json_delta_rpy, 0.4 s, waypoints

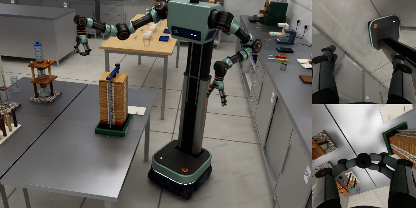R 551 -550 431, -1 0 -100, -7 100 0, 21, tips 0 -22 130, 12 18 130, -12 15 130. L 124 281 207, 0 0 -100, -27 -96 0, 126, tips 0 75 145, 12 -74 147, -12 -74 147. Base. Camera 1858 1012 1085, -73 -52 -45, -60 80 4

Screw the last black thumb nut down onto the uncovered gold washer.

{"right": {"position": {"x": 0.6, "y": 0.0, "z": -0.2}, "rotation": {"roll": 0.0, "pitch": 0.0, "yaw": -0.1}, "grip": 0.05, "thumb": {"thumb_x": 0.0, "thumb_y": 6.3, "thumb_z": -2.4}, "index": {"index_x": 0.0, "index_y": -7.1, "index_z": -3.2}, "middle": {"middle_x": 0.0, "middle_y": -3.7, "middle_z": -1.7}}, "left": {"position": {"x": 0.6, "y": 0.2, "z": -0.1}}, "base": {"forward": -3.2, "left": -0.9, "turn_left": 1.0}}
